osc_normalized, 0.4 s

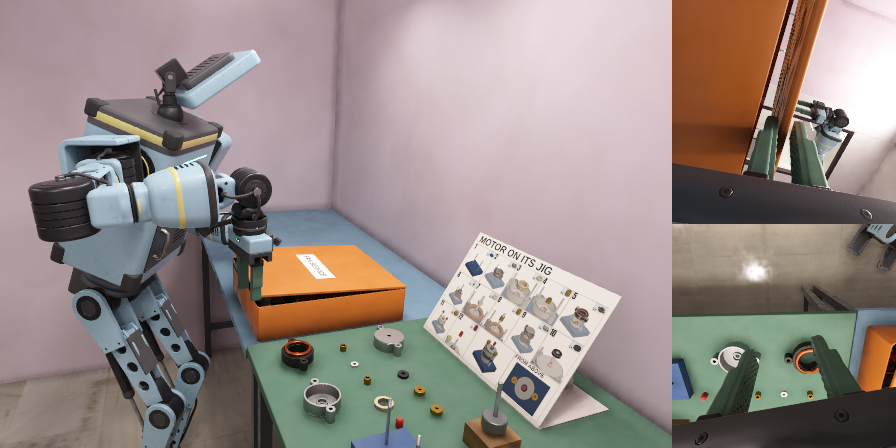R 418 -425 243, 0 -1 -100, -63 78 0, 53. L 308 139 127, 46 -89 0, 7 4 100, 13. Base. Camera 660 -1285 642, -8 96 -28, 99 10 5

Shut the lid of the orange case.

[-0.107, 0.441, -0.040, -0.011, 0.006, -0.067, -0.19, 0.000, 0.000, 0.000, 0.000, 0.000, 0.000, 0.77, 0.000, 0.000, 0.000]
